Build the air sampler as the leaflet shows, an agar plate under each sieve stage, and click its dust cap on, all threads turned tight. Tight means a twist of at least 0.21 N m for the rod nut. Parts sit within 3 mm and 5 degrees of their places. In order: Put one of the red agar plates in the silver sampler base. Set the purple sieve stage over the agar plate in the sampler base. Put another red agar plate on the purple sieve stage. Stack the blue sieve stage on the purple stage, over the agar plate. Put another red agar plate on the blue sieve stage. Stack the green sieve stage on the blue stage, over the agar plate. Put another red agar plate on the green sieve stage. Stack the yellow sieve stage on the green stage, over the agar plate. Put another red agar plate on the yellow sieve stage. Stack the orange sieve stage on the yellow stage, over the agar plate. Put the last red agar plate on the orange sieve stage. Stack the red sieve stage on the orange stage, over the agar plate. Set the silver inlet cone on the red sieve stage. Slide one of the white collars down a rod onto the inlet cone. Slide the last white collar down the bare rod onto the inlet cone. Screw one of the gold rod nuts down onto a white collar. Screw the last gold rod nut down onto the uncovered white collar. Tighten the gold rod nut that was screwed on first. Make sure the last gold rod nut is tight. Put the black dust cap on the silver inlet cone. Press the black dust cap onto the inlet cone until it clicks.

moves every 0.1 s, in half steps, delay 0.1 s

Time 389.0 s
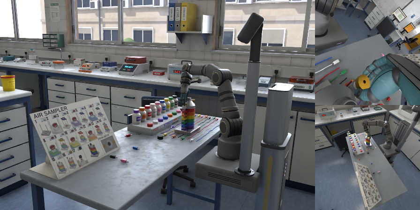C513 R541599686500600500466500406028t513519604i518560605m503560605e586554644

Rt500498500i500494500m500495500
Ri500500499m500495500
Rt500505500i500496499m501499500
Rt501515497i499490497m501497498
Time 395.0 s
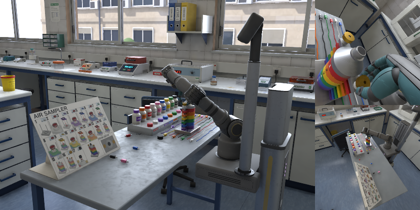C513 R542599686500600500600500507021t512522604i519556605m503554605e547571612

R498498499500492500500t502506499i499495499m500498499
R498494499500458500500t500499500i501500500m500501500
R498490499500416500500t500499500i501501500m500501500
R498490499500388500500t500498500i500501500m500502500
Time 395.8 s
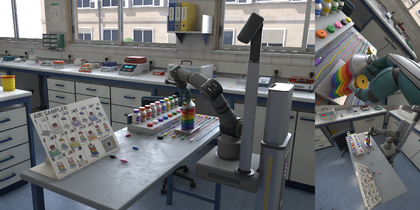C513 R541597686499600499556501583031t512517604i519561605m502561605e563561596

R501502503500378500500i499502500
R501502504500378500500e610468508
R499502504500376500500
R499504504500376500500
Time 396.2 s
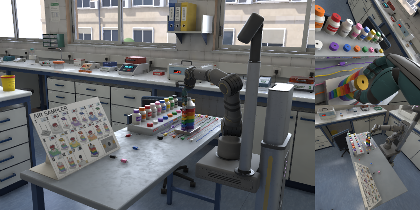C513 R542598686500600499483501598038t512514604i518565605m503565605e585554592

R499508504500384500500
R501508504502420501500
hold
hold
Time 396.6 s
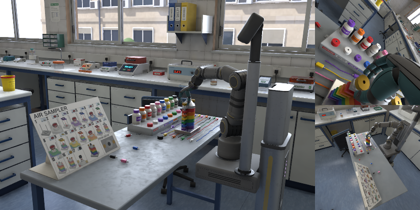C513 R541599686499600500427500569038t512514604i518565605m503565605e599550601

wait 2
Rt500503500i500497500m500497500
Rt500505500i500495500m500495500
Ri500495500m500495500
Rt500504500i500495500m500495500
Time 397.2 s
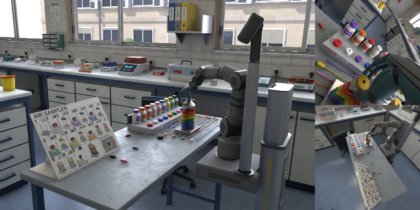C513 R542599686500600500427500568031t512517604i518561605m503561605e599550601

Rt500503500i500495500m500495500
Rt500503500i500495500m500495500
Rt500503500i499500500m500494500
Rt500499500i500501500m500494500
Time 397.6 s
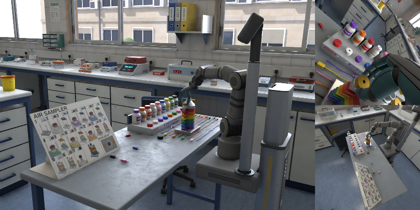C513 R541599686500600500427499568024t512520604i518557606m503556606e599550601

Rt501505499i500495499m500498499
Rt501514496i500489497m500496497
Rt502518495i500487496m500495497
R500502500499512497500i499489497
R499502502499524497500i499488497m501495498
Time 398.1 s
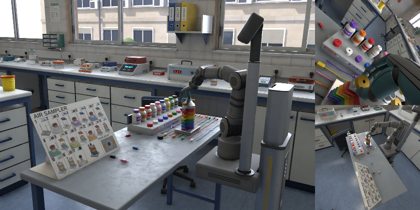C513 R542599686500600500427500569021t513521604i518556605m503554605e599550601

R499502502500540500500
R499502502500552500500t503519495i499486496m501494498e471510468
R500502500500558500500t504522493i499485495m500493497
R502502501500560500500t506523493i499485495m500492497
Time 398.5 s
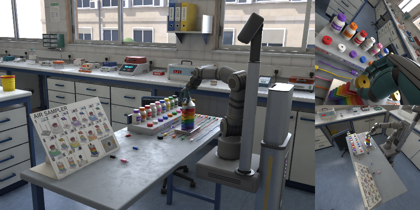C513 R541599686500600500451500587020t508522604i518555605m504555605e594551596

R502502501500560500500
R501502503500560500500t509522493i499485495m500491497
R502502501500560500500
R502502501500558500500t510522492
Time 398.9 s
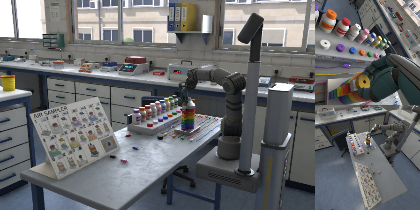C513 R541599686500600500481500598020t508522604i519555605m503555605e589553593

R502502501498540499500
R499502502498520499500
Rt511522492i497484494
R499502502500502500500
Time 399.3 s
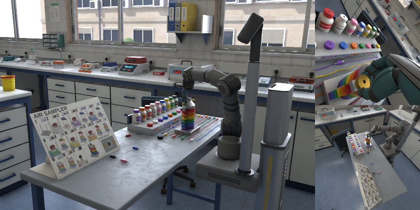C513 R542599686500600500503500600020t508522604i519555605m503554605e583555593

hold
hold
R500502500498524499500t511523492m501493497e474508497
R500502500498542499500
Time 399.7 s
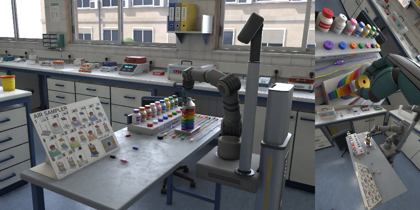C513 R542599686500600500507500600020t510522604i517555605m503554605e582555592

R497502501500540500500
R497502501500522500500
hold
hold
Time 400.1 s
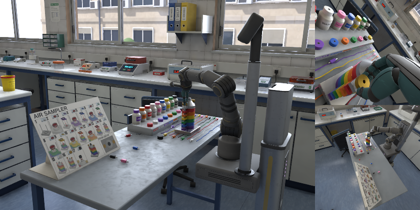C513 R542599686500600500524500597020t511522604i517556605m504554605e577556592

hold
R497502501500524500500
R497502501500544500500
R497502501500542500500
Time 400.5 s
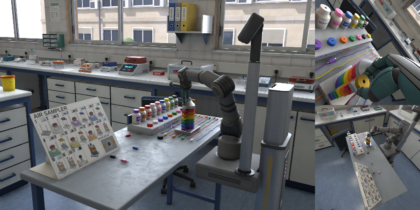C513 R542599686500600500532500595020t511522604i517555605m504554605e576557593

Rt511524491m500493497
hold
hold
R497502501498514499500
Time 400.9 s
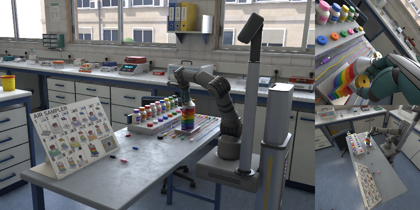C513 R542599686500600500545500589020t511522604i517556605m503553605e571558594

R497502501498526499500
R497502501500536500500
R497502501500536500500
R497502501500526500500t513524491
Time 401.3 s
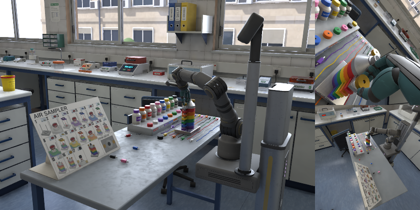C513 R542599686500600500560500580020t509522604i518556605m503554605e567560596

hold
Rt516524491
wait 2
R497500501t509512498i499492498m500496499
R497498501t499500500i500499500m500499500
Rt500499500i500501500m500501500
